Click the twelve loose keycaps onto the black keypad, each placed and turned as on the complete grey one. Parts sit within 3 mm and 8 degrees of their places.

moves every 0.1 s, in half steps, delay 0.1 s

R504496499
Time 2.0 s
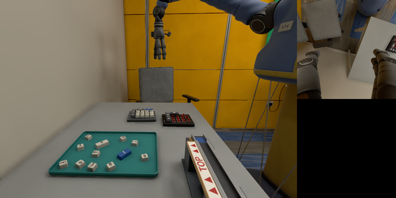C517 R518502498501600500518500402152t500408677i515590678m485590678e593375567

hold
hold
R501498497
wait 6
B504502503
B513509510
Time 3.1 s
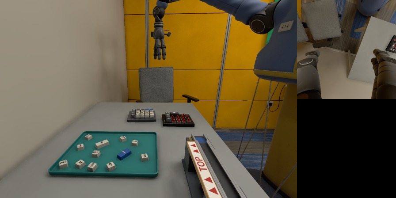C517 R518502497501600500518500402152t500408677i515590678m485590678e593375567

B524517520
B533524528
B540529533
B542531535
B540530534
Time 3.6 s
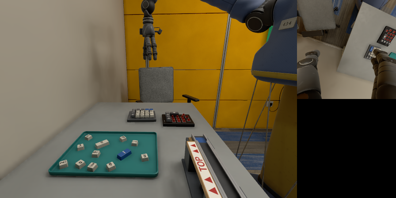C517 R498502465501600500526500404152t500408677i515590678m485590678e570374544

B534525530
B525518522
B513509511
hold
hold
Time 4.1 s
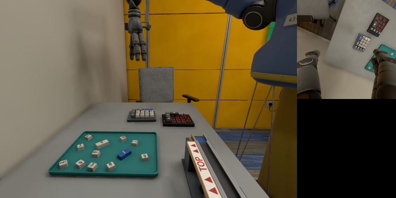C517 R485502438501600501534500406152t500408677i515590678m485590678e549375520

hold
hold
R499502492t500501500i500499500m500499500
R501502497t500510500i500490500m500490500
Rt500512500i500488500m500488500
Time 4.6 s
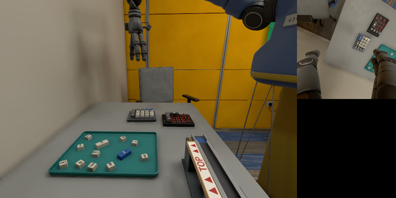C517 R485502438501600501534500406152t500409677i515589678m485589678e548375519

Rt500511499i500489499m500489499
Rt500508499i500490499m500490499
Rt500507500i500489500m500489500
R503498497t500506500i500488500m500488500
Rt500506500i500488500m500488500
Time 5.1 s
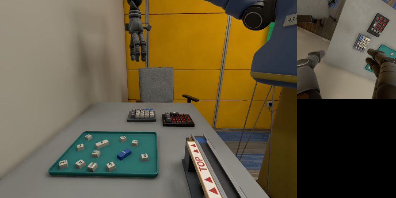C517 R485502438501600500534500406119t500426677i515568678m485568678e548375519

R503496497t500507500i500488500m500488500
R505494496t500508500i500488500m500488500
Rt500508500i500488500m500488500
Rt500509500i500488498m500488498
Rt500509500i500488493m500488493
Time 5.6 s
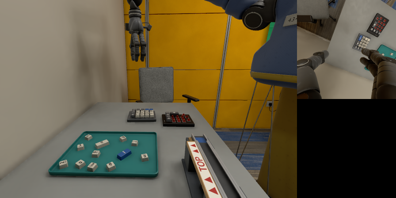C517 R486502438501600500534500406093t500436677i515552678m485552678e548375519

Rt500510500i500488488m500488488
Rt500510500i500487485m500487485
Rt500510499i500489489m500489489
Rt500512491i500490494m500490494
Rt500512486i500491498m500491498
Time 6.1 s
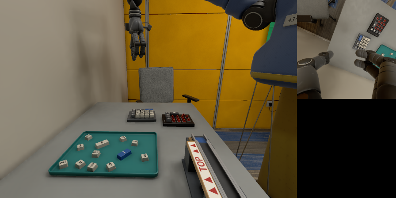C517 R486502438501600500534500406058t500451676i515532661m485532661e548375519

Rt500512484i500494499m500494499
Rt500510489i500494499m500494499
Rt500508495
R503496501t500507499
R503494503t500506500i500499500m500499500
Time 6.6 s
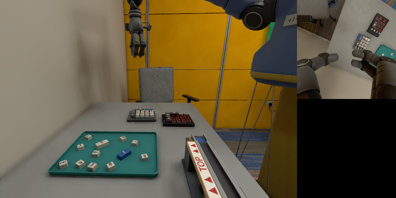C517 R486502438501600500534500406032t500469658i515523660m485523660e548375519

R502494506498502501500t500506500
R501494508i500499500m500499500
R502494510498502501500t500505498i500496499m500496499
R501492508499504503500t500501500i500499500m500499500
R500492511i500501500m500501500e508500510
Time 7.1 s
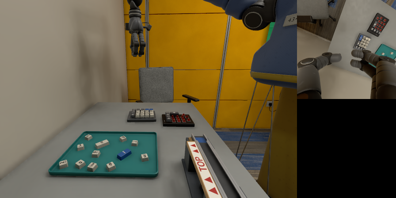C517 R485501440500600499532499405022t500477658i515521660m485521660e549375522

R499490515498504501500e509500512
R500490517498504501500e511504517
R501490519498504501500e512506519
R501492519496504501500e512508519
R499490520497506503500e515506522
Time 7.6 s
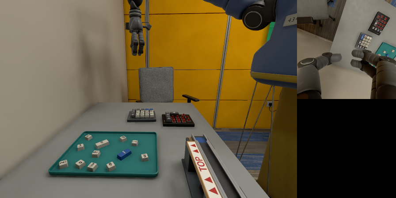C517 R484500445499600497529497404024t500476658i515523660m485523660e553375526

R500490522497506503500e516508524
R500488523496506501500e516510526
R500488523496506501500e517510528
R501490525496506501500e519510527
R502492527496506501500e519510529
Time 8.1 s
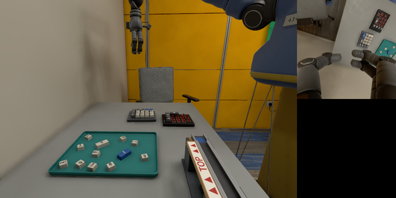C517 R484498452497600493523494403024t500476658i515523660m485523660e559377534

R502490527494506502500e522512530
R502490527494506502500e523514532
R502490527494506502500e523516534
R502492529494508502500e523518534
R502492529493508503500e527520537
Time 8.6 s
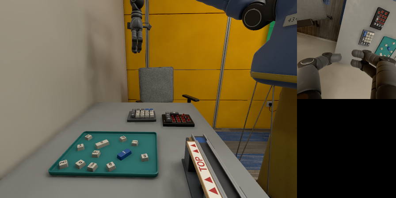C517 R483496459495599488518489402024t500476658i515523660m485523660e564379541

R504494528493508503500e526522535
R504494526493506503500e523524534
R504498526492506501500e523526534
R504498526492508501500e526526535
R505498526492508501500e526530535
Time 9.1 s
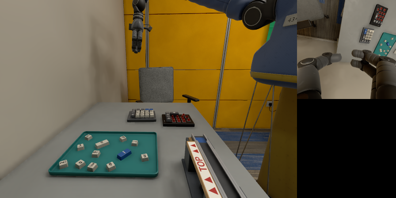C517 R483495467493598481512482402024t500476658i515523660m485523660e572384550

R507498523492508501500e527532537
R507502523490508502500e527536537
R508504521490506502500e527536537
R507504519490506502500e526540535
R506506515490506502500e526542535
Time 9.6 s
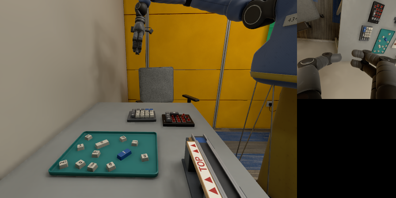C517 R484496473490596473505473404024t500476658i515523660m485523660e580392560

R507508512487506500500e523546532
R506508511487506500500e523548532
R507510508487506500500e523552532
R508512503487506500500e519554529
R506512500487504500500e517556528
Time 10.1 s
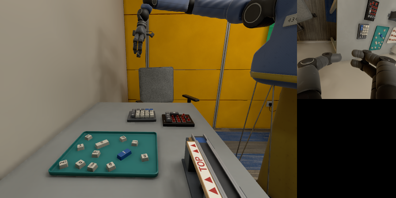C517 R485499476488592462500462408024t500476658i515523660m485523660e586403568

R505512496485504501500e516558526
R505514492485504501500e516560524
R506516487485502501500e512562521
R504516483485502501500e509566518
R503514480485502499500
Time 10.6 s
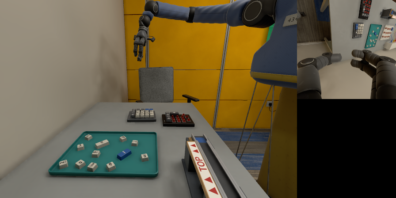C517 R486504473486585450497449414024t500476658i515523660m485523660e591421576

R503514475485502499500
R503514469485500499500
R501516463483500500500e496570506
R500514461483500500500e495576504
R501514457485498499500e491570504
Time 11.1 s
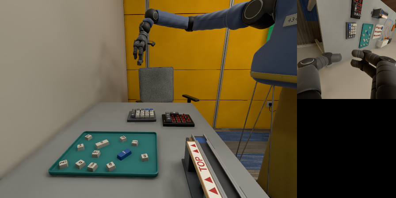C517 R486508466486578439496438422024t500476658i515523660m485523660e591434578

R501514452485498499500e486564497
R502516450487498499500e488562496
R499512447487498499500e482558492
R501516446488498496500
R502518444488498496500e475558486
